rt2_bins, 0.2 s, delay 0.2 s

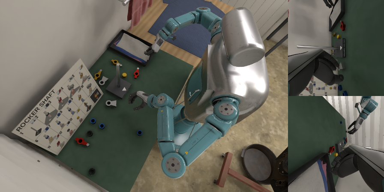R 444 -218 92, 58 -6 -81, 10 99 0, 5, tips 15 37 124, 21 57 125, 5 57 125. L 457 181 102, 47 36 -81, -61 80 0, 28, tips 15 -25 124, 21 -68 125, 4 -68 126. Base. Camera 435 561 1012, -2 -44 -90, -98 -17 11

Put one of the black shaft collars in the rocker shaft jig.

0 128 128 128 128 128 128 242 128 128 128 128 128 128 128 128 128 128 128 128 128 128 128 182 128 128 128 128 128 128 128 128 128 134 163 129
